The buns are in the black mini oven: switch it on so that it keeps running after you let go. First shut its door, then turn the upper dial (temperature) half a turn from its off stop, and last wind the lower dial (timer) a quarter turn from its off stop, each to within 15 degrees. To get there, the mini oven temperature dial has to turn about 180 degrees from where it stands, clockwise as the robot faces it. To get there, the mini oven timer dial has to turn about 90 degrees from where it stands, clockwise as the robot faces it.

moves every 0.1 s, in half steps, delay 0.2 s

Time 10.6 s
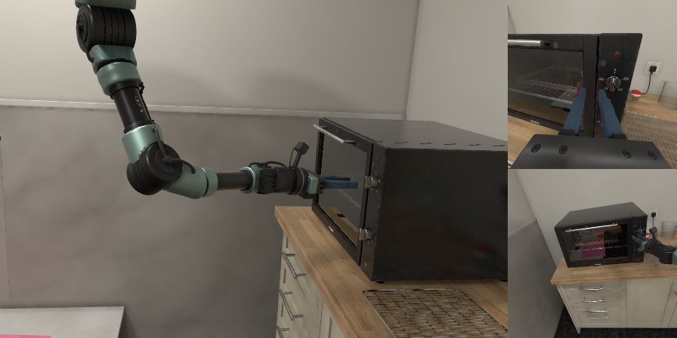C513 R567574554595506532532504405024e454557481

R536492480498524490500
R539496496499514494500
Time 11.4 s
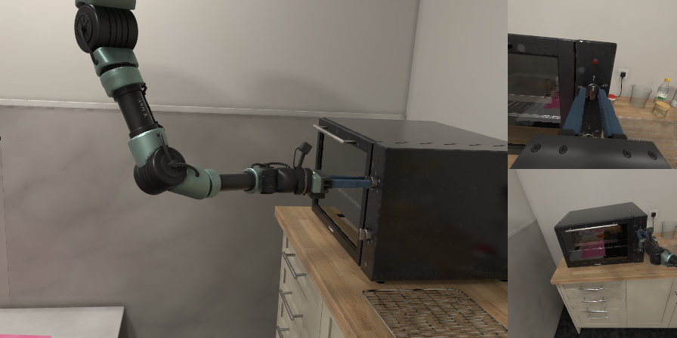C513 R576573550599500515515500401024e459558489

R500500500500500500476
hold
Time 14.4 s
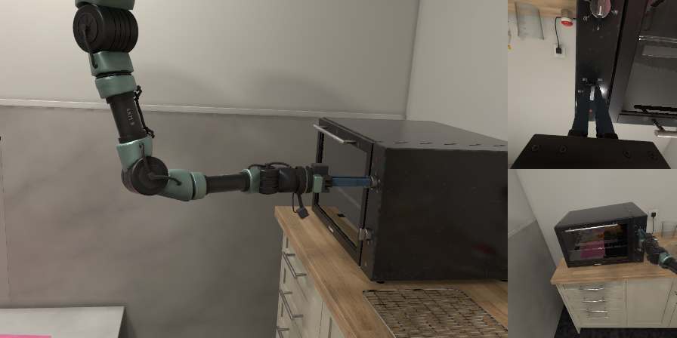C513 R576573550599500515485499599022e448564503

R491500498
R475500496
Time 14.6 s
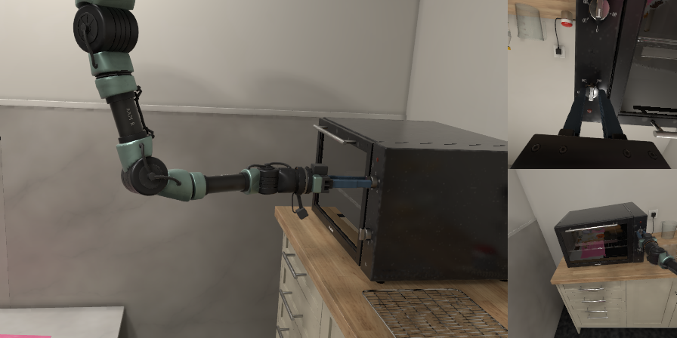C513 R576573550599500515485500599024e448564503

R467502496484500497500
R471508495455500492500
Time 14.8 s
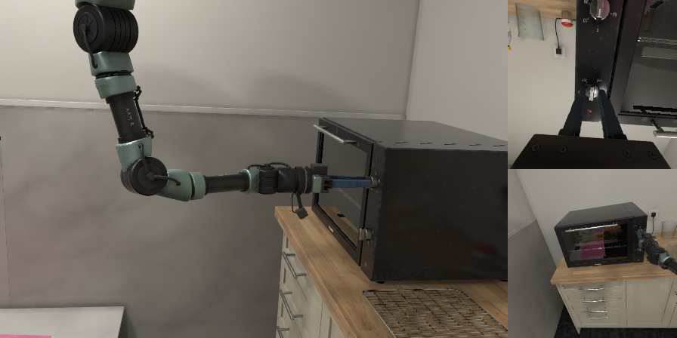C513 R575573550599501515485500599024e444565504

R475520496428500488500
R480532496404500485500
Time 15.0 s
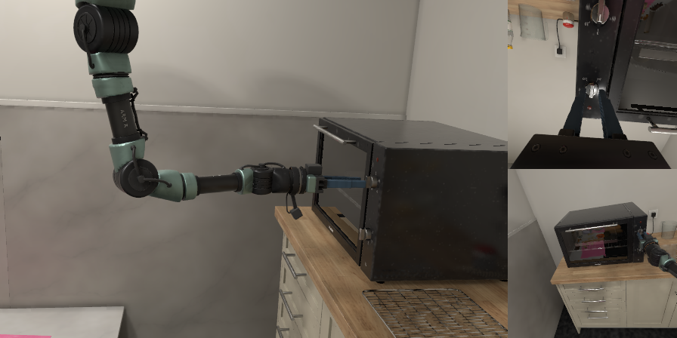C513 R570574549599500515485516598024e439566507

R484542497393500483500
R488548498390500483500
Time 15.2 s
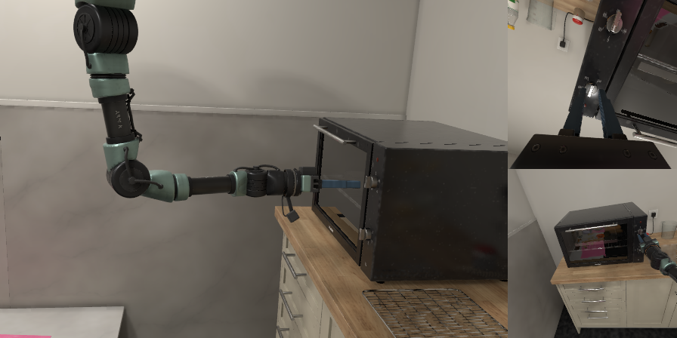C513 R568577549599500515487550586024e436567509

R490548500390500483500
R494546498390500483500
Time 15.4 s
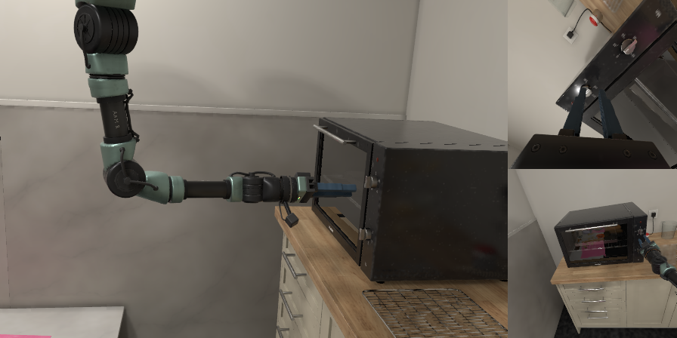C513 R566582548599500515491582557024e435567510

R498546499390500483500
R500548500390500483500
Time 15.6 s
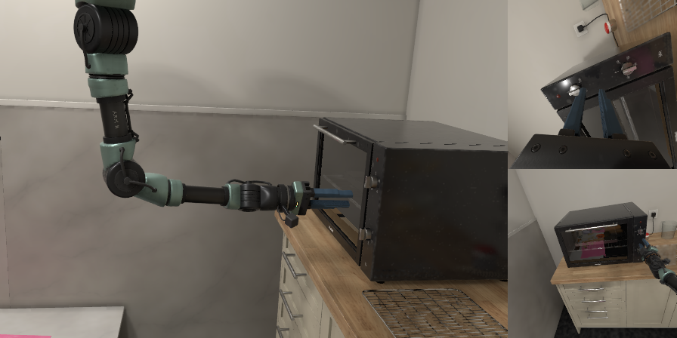C513 R566588548599500515497598518024e436567509

R502548501387500484500e533494481
R504548501387500484500
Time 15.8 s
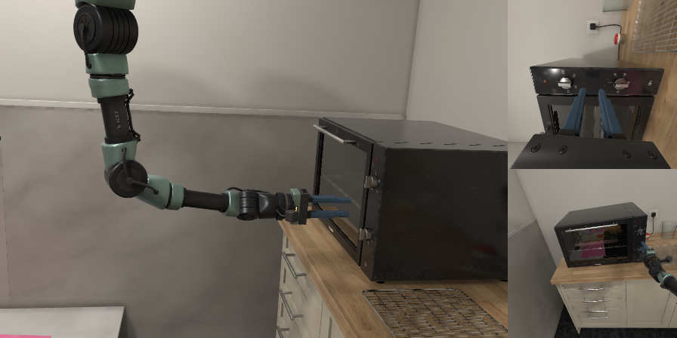C513 R566593548599500515504597476024e439566508

R511548499390500483500
R515546504390498483500
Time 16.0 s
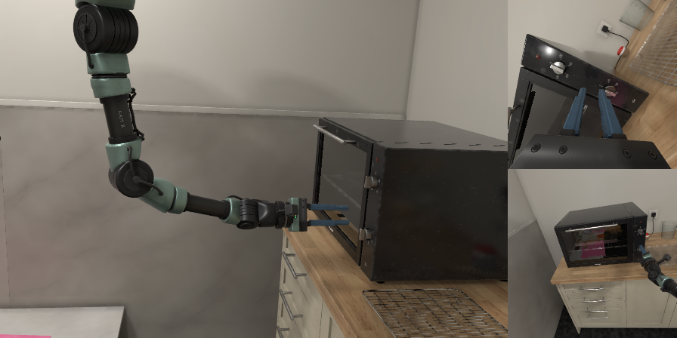C513 R566597548599500515508584446024e444566506

R520536504399500485500
R523524503416500489500
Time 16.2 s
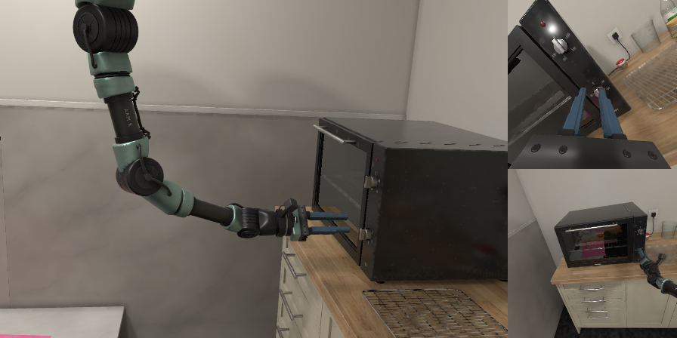C513 R568603549599500515514544411024e450564505

R527512504444500493500
R530506504474500497500
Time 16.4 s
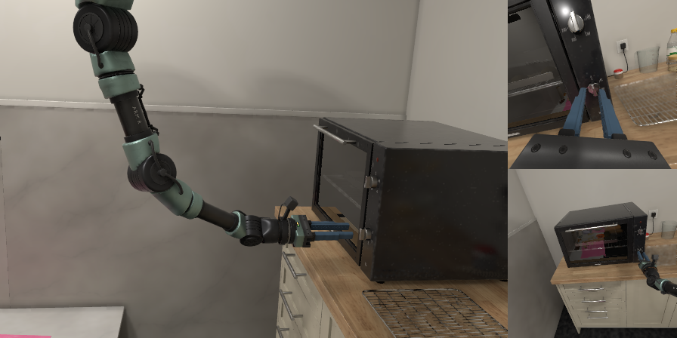C513 R570606549599500515515519403024e455562507

R525502504
R517500504
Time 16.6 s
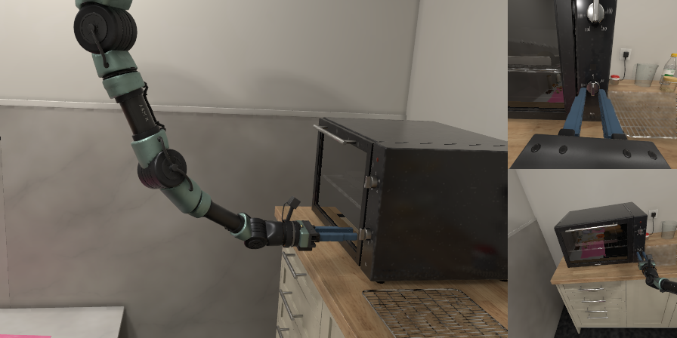C513 R574607549599500515515500401024e460560509

R510500500502500501476
hold
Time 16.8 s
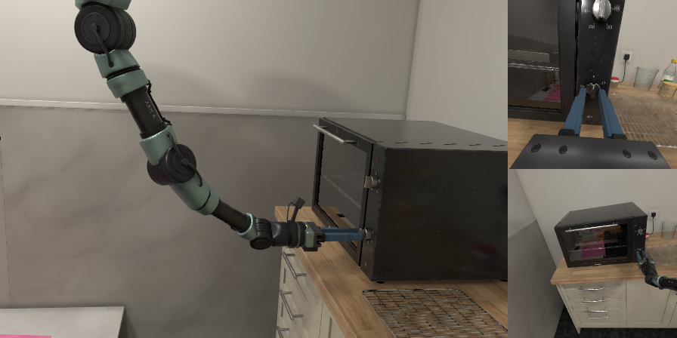C513 R575607550599500515515500401024e463559510

R500500500
hold
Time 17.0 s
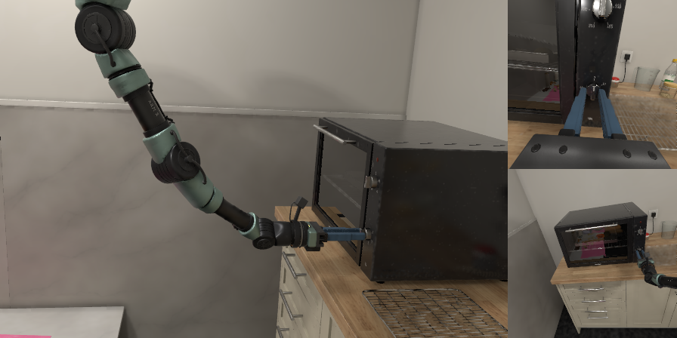C513 R576607550599500515515500401010e463558510

hold
R500500503500500500500
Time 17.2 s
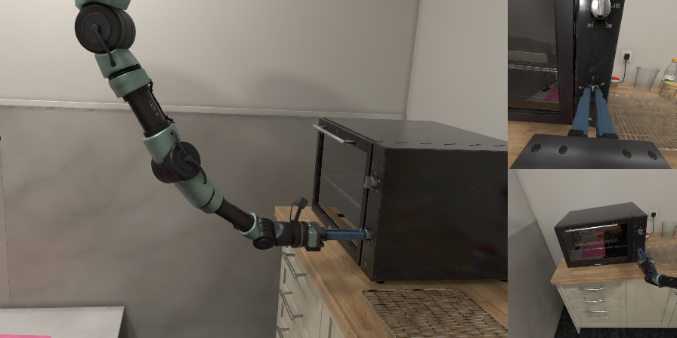C513 R576607549599500515515500401009e463558510

hold
hold
R500500503543500507500
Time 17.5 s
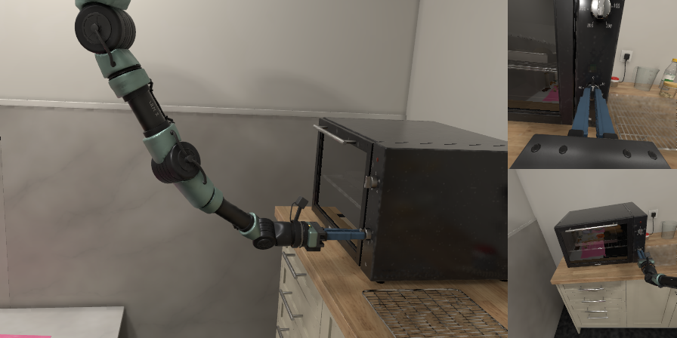C513 R576607549599500515515500401009e463558510

R500500503590500513500
R500500503604500514500
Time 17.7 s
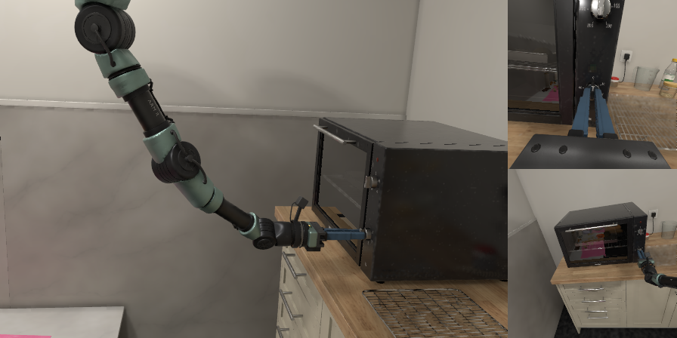C513 R576607549599500515515505401009e463558510

R500500503606500516500
R500500503607500517500
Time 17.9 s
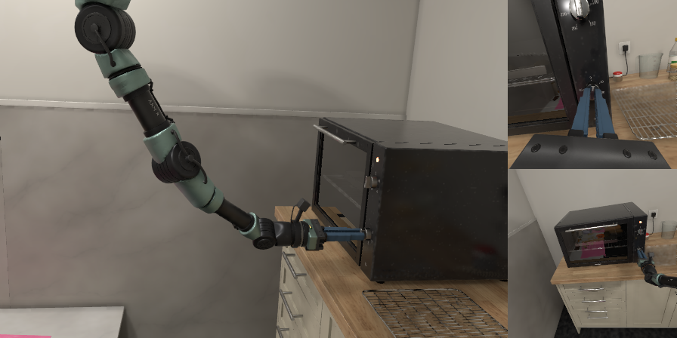C513 R576607550599500515513542410009e464558510

R500502503607500517500
R500502503606500516500
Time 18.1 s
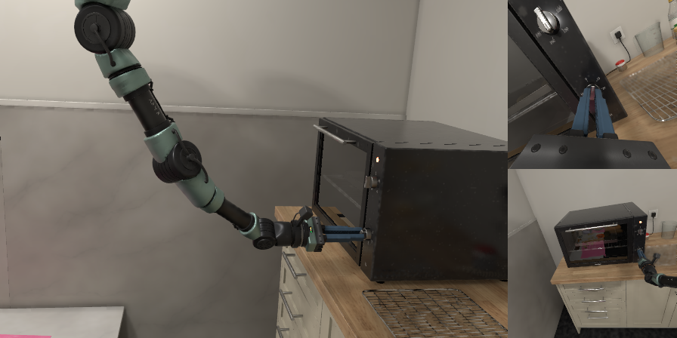C513 R576607550599500515510575434009e464558510

R499502502598500515500
R499502502559500509500
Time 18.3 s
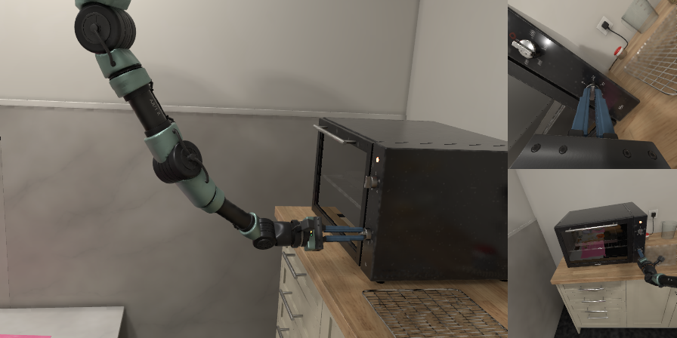C513 R576607550599500515503598479009e465557510

R499502502520500504500
hold
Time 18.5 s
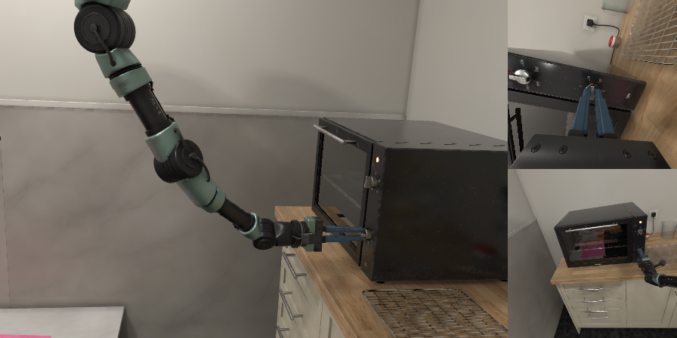C513 R576607550599500515500600504009e465558509

hold
R499502502499500502515
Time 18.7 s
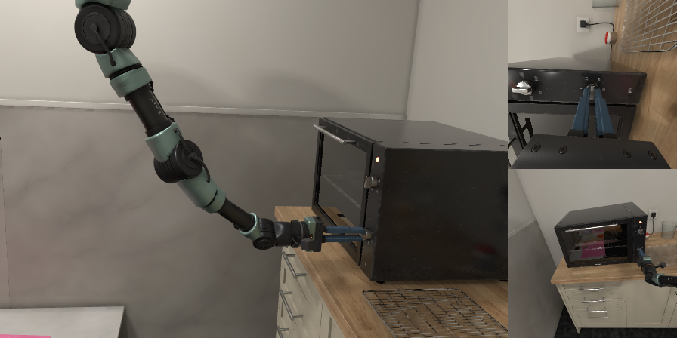C513 R576606550599500515499600506009e465557509

hold
hold
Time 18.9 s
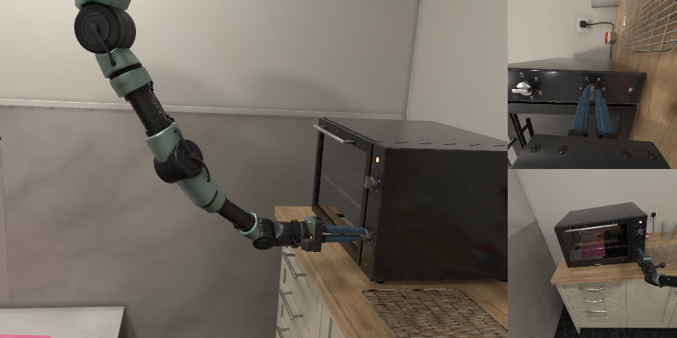C513 R576607550599500515499600506010e465558509

hold
R498500499500500500540
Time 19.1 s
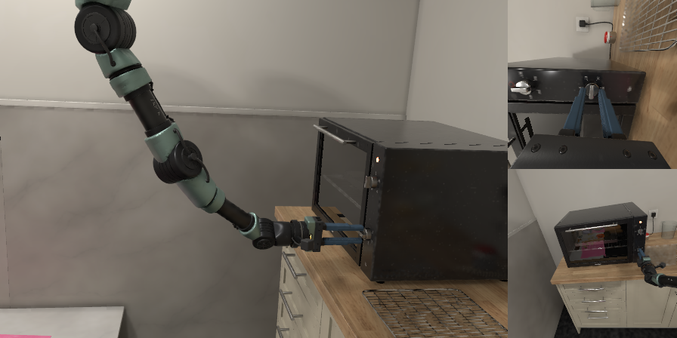C513 R576607550599501515499600506024e464558509

R481502495500500500540
R458502492500500500540
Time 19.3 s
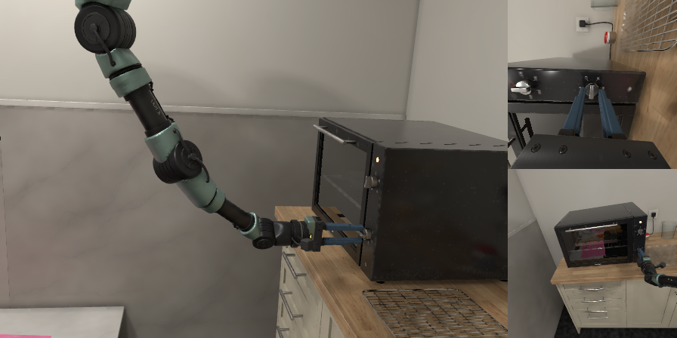C513 R575607550599501515499600506045e464558509

R434500490500500500527
R419498489e384540497
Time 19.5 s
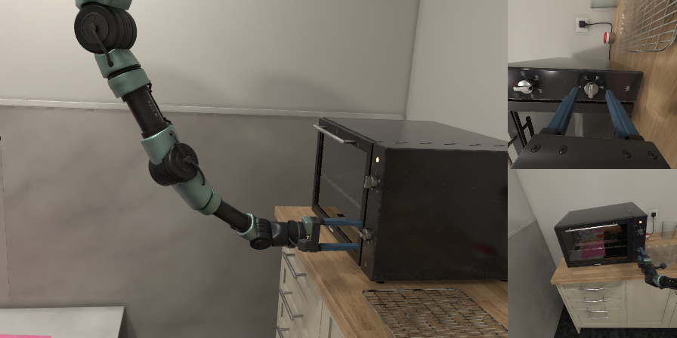C513 R571607549599501515498600506067e459561506

R432496492e393528521
R452496492500500497500e419514537
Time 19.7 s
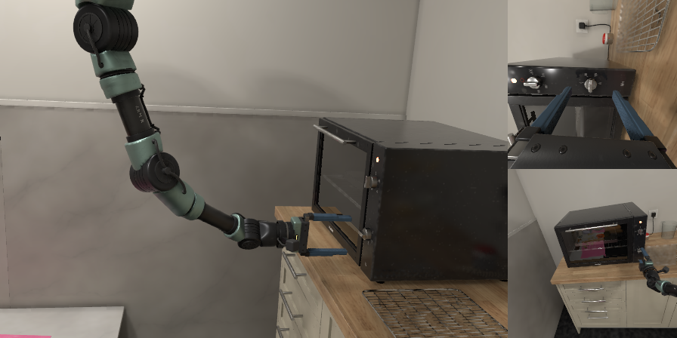C513 R560607547599501515498600506079e446565505

R463498495e433506548
R477500497e458502536
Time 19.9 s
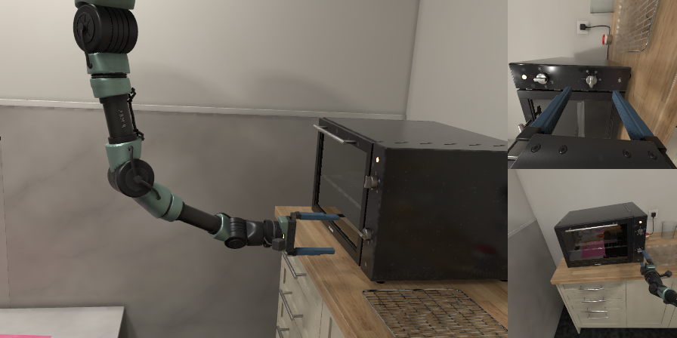C513 R556607547599501515499600506079e436567509

hold
hold
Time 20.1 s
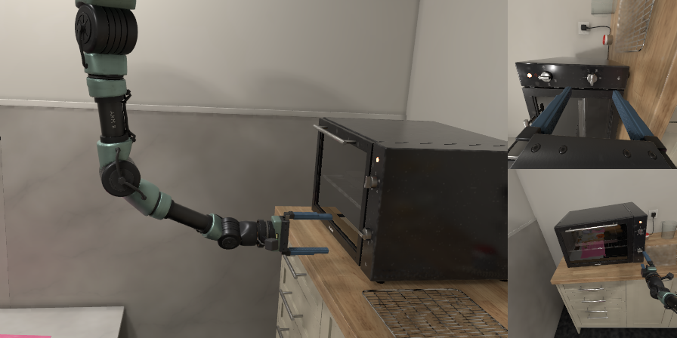C513 R554607547599500515499600506079e431567514

hold
hold
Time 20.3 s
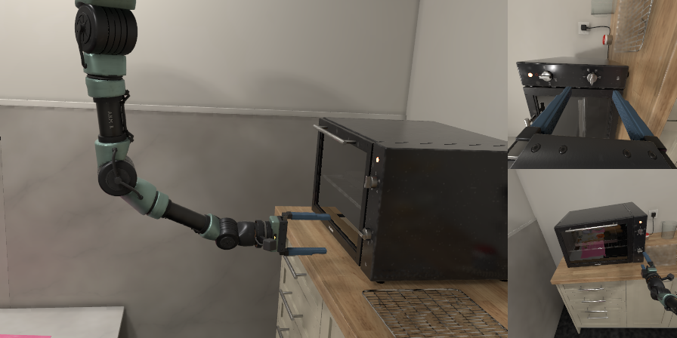C513 R554607546599500515499600505079e431567514

hold
hold
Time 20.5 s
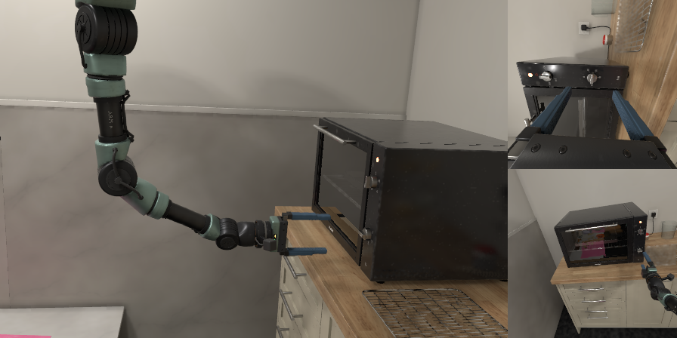C513 R554607547599500515499600505079e431567514

hold
hold
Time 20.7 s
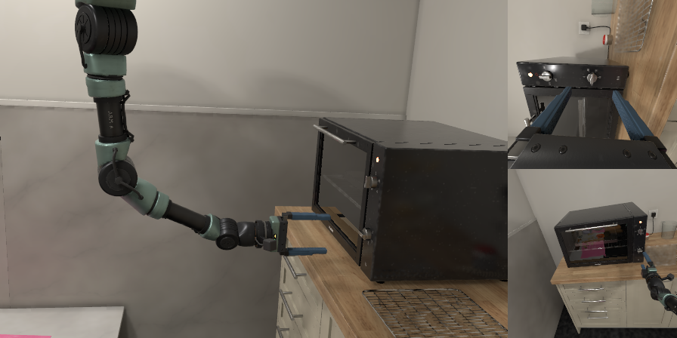C513 R554607547599500515499600505079e431567514

hold
hold
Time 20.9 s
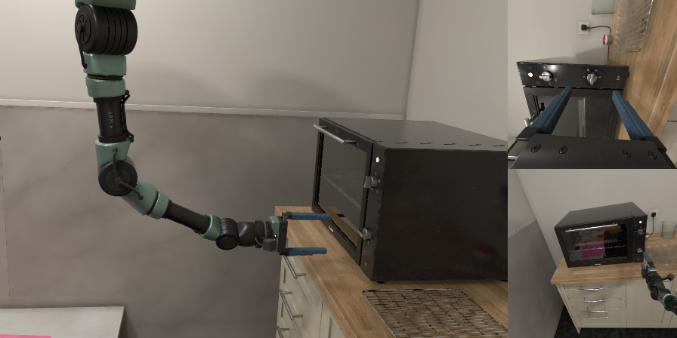C513 R554607547599500515499600505079e431567514

hold
hold
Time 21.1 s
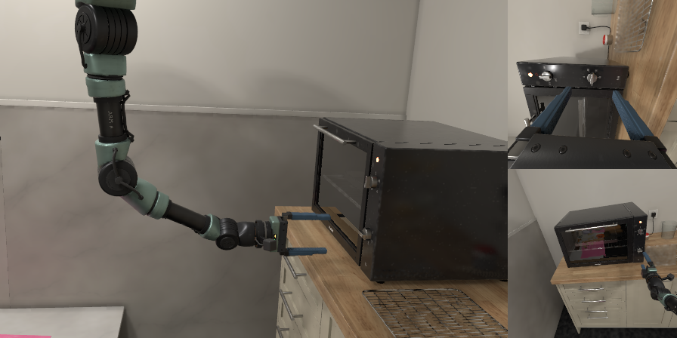C513 R554607547599500515499600505079e431567514

done
